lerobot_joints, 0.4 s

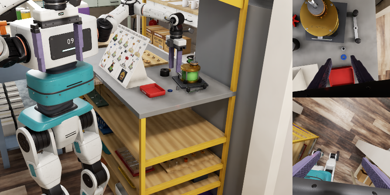R joints 130 43 -89 94 -56 115 -121, 385 -215 390, 0 0 -100, 0 -100 0, 128. L joints 62 115 -68 110 -80 83 -115, 247 569 126, 0 0 -100, 93 -36 0, 58. Torso joints 391. Base. Camera 1231 -768 727, -60 68 -43, 75 67 1
{"right_j1.pos": 130.2, "right_j2.pos": 42.6, "right_j3.pos": -88.6, "right_j4.pos": 93.8, "right_j5.pos": -56.1, "right_j6.pos": 115.0, "right_j7.pos": -120.6, "right_grip.pos": 100, "left_j1.pos": 62.4, "left_j2.pos": 115.4, "left_j3.pos": -67.7, "left_j4.pos": 109.9, "left_j5.pos": -80.3, "left_j6.pos": 83.3, "left_j7.pos": -114.6, "left_grip.pos": 45, "t1.pos": 391.1, "forward.pos": 0.0, "left.pos": 0.0, "turn_left.pos": 0.0}

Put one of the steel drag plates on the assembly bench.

{"right_j1.pos": 130.3, "right_j2.pos": 42.4, "right_j3.pos": -88.6, "right_j4.pos": 93.6, "right_j5.pos": -56.1, "right_j6.pos": 115.1, "right_j7.pos": -120.6, "right_grip.pos": 100, "left_j1.pos": 62.6, "left_j2.pos": 110.6, "left_j3.pos": -53.8, "left_j4.pos": 93.0, "left_j5.pos": -80.1, "left_j6.pos": 99.7, "left_j7.pos": -124.6, "left_grip.pos": 45, "t1.pos": 390.2, "forward.pos": 0.0, "left.pos": 0.0, "turn_left.pos": 0.0}
